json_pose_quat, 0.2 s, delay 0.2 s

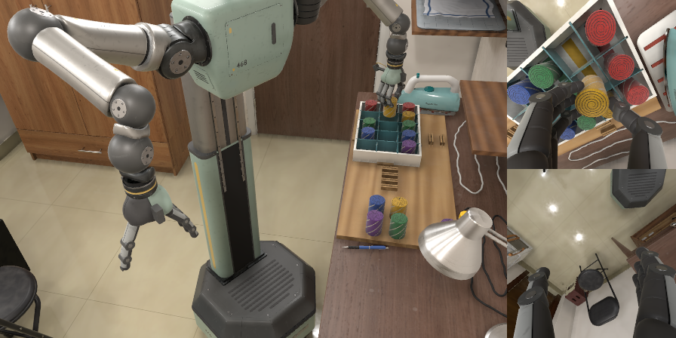R 419 -523 1188, 0 0 -100, 0 100 0, 126, tips 0 -75 145, 23 74 147, 0 74 147, -23 74 147. L 135 666 910, 1 0 -100, 7 100 0, 45, tips 0 32 145, 23 -20 146, 0 -30 146, -23 -19 146. Base. Camera 1081 -758 1880, -63 47 -61, 64 76 -7
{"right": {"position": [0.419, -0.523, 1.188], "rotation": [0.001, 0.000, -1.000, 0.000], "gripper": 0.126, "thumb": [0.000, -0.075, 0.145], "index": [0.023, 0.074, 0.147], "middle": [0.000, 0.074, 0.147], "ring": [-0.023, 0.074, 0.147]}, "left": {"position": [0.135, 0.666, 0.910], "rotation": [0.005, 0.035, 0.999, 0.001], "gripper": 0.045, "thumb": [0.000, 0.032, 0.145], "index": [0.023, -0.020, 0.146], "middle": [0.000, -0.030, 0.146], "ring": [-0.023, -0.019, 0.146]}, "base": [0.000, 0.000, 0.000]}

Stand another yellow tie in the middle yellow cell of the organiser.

{"right": {"position": [0.420, -0.523, 1.187]}, "left": {"position": [0.135, 0.667, 0.863], "gripper": 0.030, "thumb": [0.000, 0.016, 0.141], "index": [0.023, -0.011, 0.143], "middle": [0.000, -0.021, 0.145], "ring": [-0.023, -0.010, 0.144]}}
